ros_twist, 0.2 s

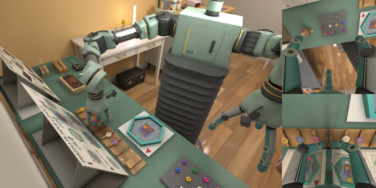R 537 -294 57, 0 0 -100, 76 65 0, 20, tips 0 -19 145, 16 9 145, -15 8 145. L 556 210 290, 0 0 -100, 0 -100 0, 142, tips 0 82 147, 71 -41 147, -71 -41 147. Base. Camera 948 60 654, -72 -29 -63, -43 90 8

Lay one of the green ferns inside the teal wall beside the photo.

right_twist: {linear: {x: 0.000, y: 0.000, z: 0.000}, angular: {x: 0.00, y: 0.00, z: 0.00}}
right_gripper: {position: 0.020}
right_thumb: {thumb_x: 0.000, thumb_y: -0.005, thumb_z: 0.003}
right_index: {index_x: 0.002, index_y: 0.005, index_z: 0.000}
right_middle: {middle_x: -0.006, middle_y: 0.005, middle_z: 0.001}
left_twist: {linear: {x: 0.000, y: 0.000, z: 0.000}, angular: {x: 0.00, y: 0.00, z: 0.00}}
left_gripper: {position: 0.142}
left_thumb: {thumb_x: 0.000, thumb_y: 0.000, thumb_z: 0.000}
left_index: {index_x: 0.000, index_y: 0.000, index_z: 0.000}
left_middle: {middle_x: 0.000, middle_y: 0.000, middle_z: 0.000}
cmd_vel: {linear: {x: 0.000, y: 0.000}, angular: {z: 0.00}}
